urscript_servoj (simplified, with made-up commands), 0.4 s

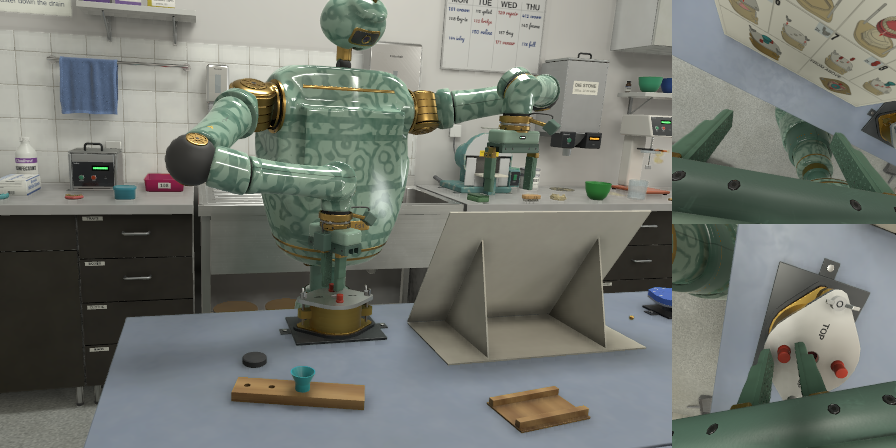R joints 71 43 -98 130 -149 100 133, 296 -151 90, 0 0 -100, 96 26 0, 25. L joints 114 56 -103 121 136 -107 97, 383 240 296, 0 0 -100, 0 -100 0, 110. Torso joints 426. Base. Camera 1243 -685 443, -85 48 -20, 48 87 4
right: servoj([1.2311, 0.7547, -1.7092, 2.2645, -2.5994, 1.7495, 2.3250])
right: rq_move(196)
left: servoj([1.9857, 0.9807, -1.7921, 2.1158, 2.3664, -1.8597, 1.7014])
left: rq_move(0)
set_torso([0.426])
set_base([0.000, 0.000, 0.0000])

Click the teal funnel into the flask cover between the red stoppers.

right: servoj([1.3070, 0.8516, -1.5789, 2.2313, -2.4688, 1.8211, 2.3511])
right: rq_move(131)
left: servoj([1.9847, 0.9793, -1.7923, 2.1146, 2.3657, -1.8592, 1.7012])
set_base([0.000, 0.000, 0.0001])
